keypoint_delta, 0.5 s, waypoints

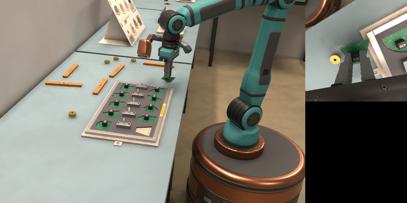R 98 588 1451, 0 100 1, -41 1 -91, 15. Camera 647, 3 44 90, 100 -6 0

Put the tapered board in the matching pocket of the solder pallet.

R450492295491500486508500512
